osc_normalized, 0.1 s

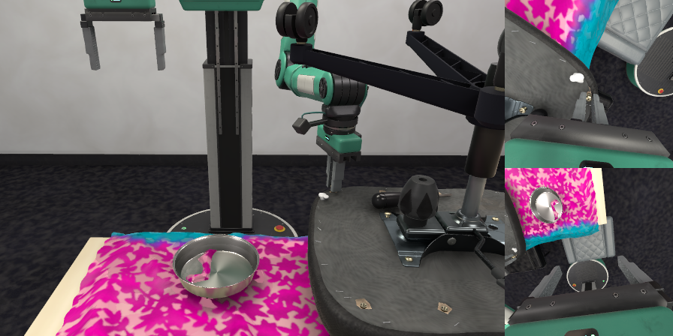R 645 -133 347, 0 0 -100, 0 -100 0, 110. L 620 270 89, 0 0 -100, -96 -27 0, 12. Camera 1384 100 465, -91 -1 -41, -1 100 0

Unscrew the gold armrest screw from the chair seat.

[0.000, 0.000, 0.000, 0.000, 0.000, 0.000, -1.00, -0.001, -0.001, 0.009, -0.004, 0.002, 0.273, 0.86]
